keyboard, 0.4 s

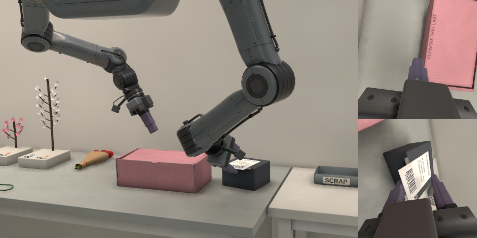R 163 390 1467, 50 53 68, 32 -85 43, 53. L -103 323 1691, 46 87 -20, -39 0 -92, 0. Base. Camera 486, -1 17 99, 100 3 0

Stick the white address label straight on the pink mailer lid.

R> x45
